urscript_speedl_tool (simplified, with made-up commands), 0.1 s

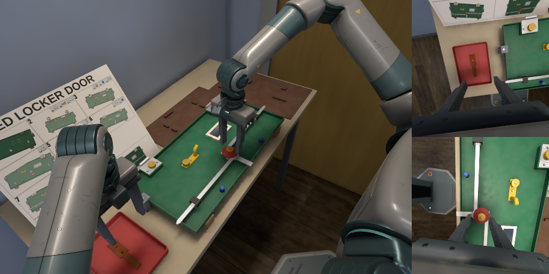R 56 621 616, 0 100 0, -75 0 67, 53. L -212 559 304, 0 100 0, 58 0 81, 80. Camera 686, -3 69 73, 100 5 0

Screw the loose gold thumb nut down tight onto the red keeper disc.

right: speedl(in_tool([-0.161, -0.140, -0.157, 0.00, 0.00, -1.17]), a=5)
right: rq_move(88)
left: speedl(in_tool([0.000, 0.000, 0.000, 0.00, 0.00, 0.00]), a=5)
left: rq_move(96)
